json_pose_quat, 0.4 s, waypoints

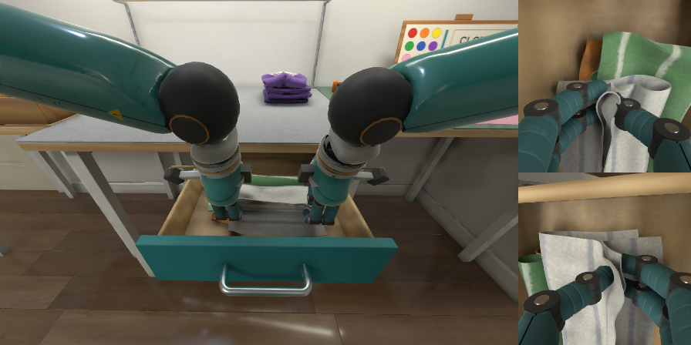R 461 -108 706, 36 -1 -93, -93 1 -36, 0, tips 0 0 143, 12 14 145, -12 13 146. L 457 53 711, 37 -1 -93, 93 -1 37, 0, tips 0 7 147, 12 -6 149, -12 -6 148. Base. Head 0 35. Camera 190 0 978, 82 0 -57, 0 -100 0
{"right": {"position": [0.461, -0.108, 0.706], "rotation": [0.129, -0.690, 0.700, -0.131], "gripper": 0.000, "thumb": [0.000, 0.000, 0.143], "index": [0.012, 0.014, 0.145], "middle": [-0.012, 0.013, 0.146]}, "left": {"position": [0.457, 0.053, 0.711], "rotation": [0.135, 0.699, 0.690, 0.131], "gripper": 0.000, "thumb": [0.000, 0.007, 0.147], "index": [0.012, -0.006, 0.149], "middle": [-0.012, -0.006, 0.148]}, "base": [0.000, 0.000, 0.000], "head": [0.000, 0.612]}

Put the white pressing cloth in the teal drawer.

{"right": {"position": [0.458, -0.109, 0.702], "thumb": [0.000, 0.002, 0.140], "index": [0.012, 0.010, 0.143], "middle": [-0.012, 0.007, 0.143]}, "left": {"position": [0.454, 0.053, 0.707], "rotation": [0.133, 0.700, 0.690, 0.129], "thumb": [0.000, -0.004, 0.140], "index": [0.012, 0.002, 0.143], "middle": [-0.012, 0.000, 0.143]}}
